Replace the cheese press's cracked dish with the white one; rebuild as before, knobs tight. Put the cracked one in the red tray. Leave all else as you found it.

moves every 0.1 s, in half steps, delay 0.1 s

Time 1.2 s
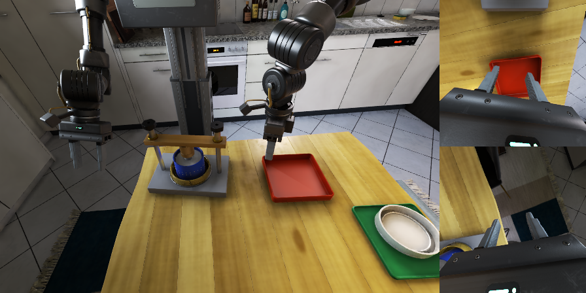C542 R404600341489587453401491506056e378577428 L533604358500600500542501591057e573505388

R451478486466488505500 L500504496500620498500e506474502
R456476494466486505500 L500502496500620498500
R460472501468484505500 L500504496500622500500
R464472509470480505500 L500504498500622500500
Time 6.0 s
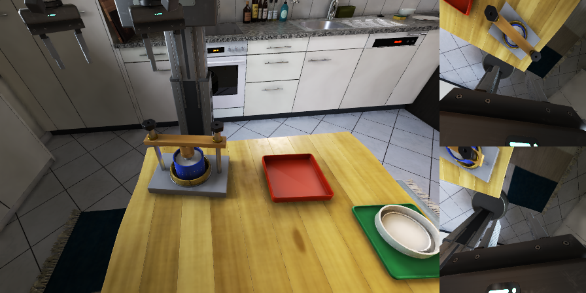C542 R399547388500600500420500440056e342460396 L463547379500600500407500463057e520456375

hold
B500500503
B500500510
R502502494 B500500520
B500500531
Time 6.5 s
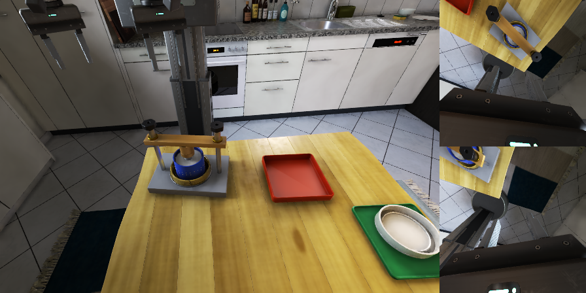C542 R401547387500600500421500438056e344460393 L465547380500600500408500460057e523456377

R506502494 B500500540
L504502496 B500500549
B500500556
B500500564
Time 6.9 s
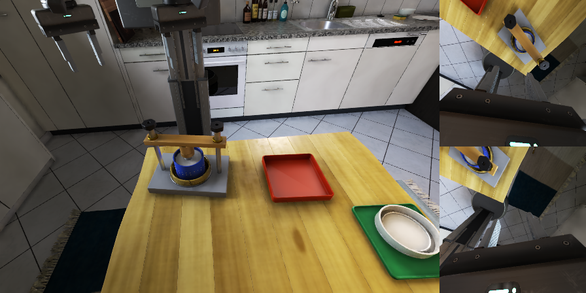C542 R415547380500600500430500428056e358460380 L480547382500600500414500449057e536456387

B500500571
L501504496 B500500576
R505502497 B500500579
B500500582
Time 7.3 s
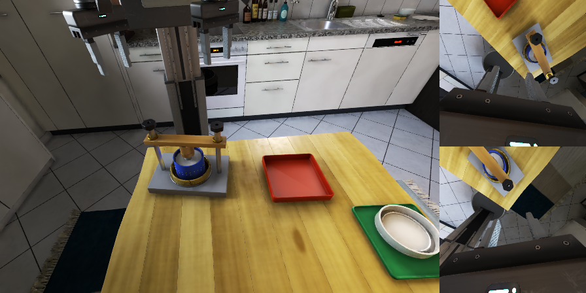C542 R435547375500600500444500417056e375460366 L498547389500600500425500434057e551456401

L501502498 B500500585
B500500588
B501500588
B501500588
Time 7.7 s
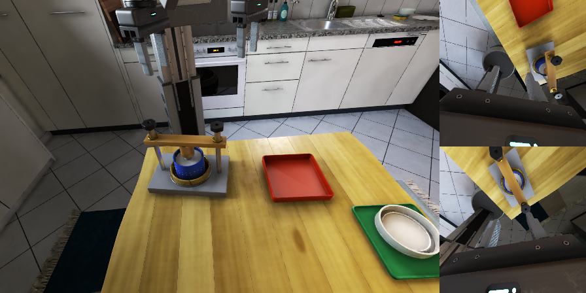C542 R461547375500600500466500406056e405460352 L519547403500600500443500418057e567456427

B501500583
B500500579
B500500575
B499500567
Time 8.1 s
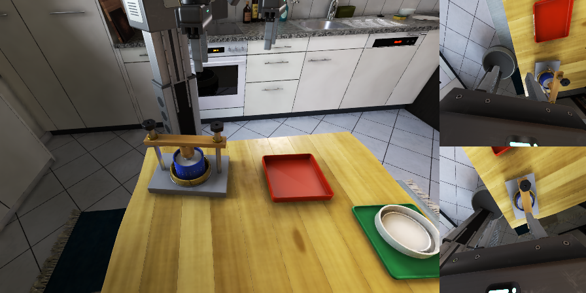C542 R492547380499600500491500400056e445459343 L541547423499600500466500406057e579456462

B499500559
B499500552
L463492483 B500500545
R470502483 B500500534
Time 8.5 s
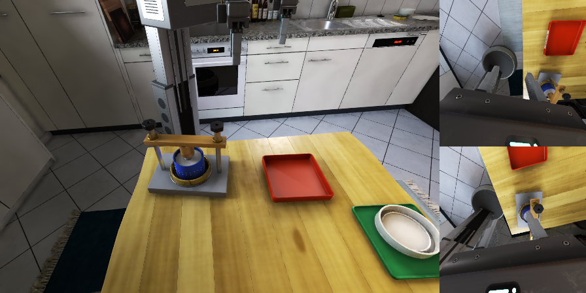C542 R507547388499600500505500400056e458460341 L549547437499600499480499402057e578455474

R491504487 B500500525
B500500516
R519504500 L522508500 B502500508
B511500502
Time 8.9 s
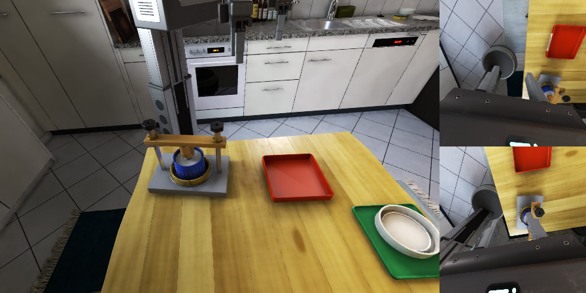C542 R510546390500600500512500401056e471460342 L548546441501600500486500401057e579455485

B526500500
L506506491 B541500499
R508510483 B551500499
B554500499
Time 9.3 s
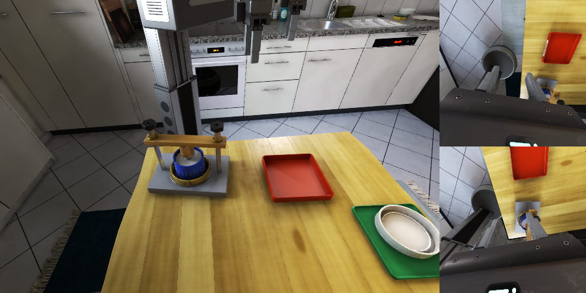C542 R523546383500600500512500401056e482460334 L562547434500600499486499401057e591455477

B550500500
B537500499
B522500497
B507500496
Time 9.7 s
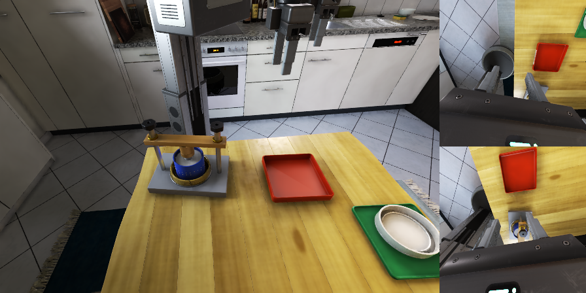C542 R534547370500600501512501401056e496459327 L573547421501600501486501401057e604455470

B499500492
B498500482
B500500470
R498510475 B500500459
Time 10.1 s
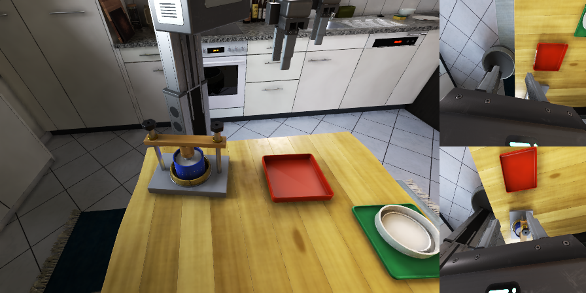C542 R532546372500600499507499400056e494459327 L574547422500600499482499402057e607457466

L493502476 B500500450
Le488480501 B500500442
R502498509 B500500435
B500500429
